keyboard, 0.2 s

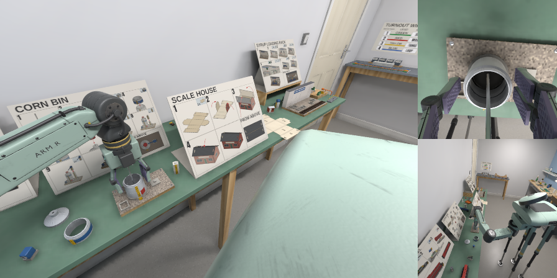R -236 414 356, 0 100 0, 75 0 66, 69. Base. Head -54 35. Camera 479, 0 58 81, 100 0 0

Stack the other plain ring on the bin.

> d1 r29 s2
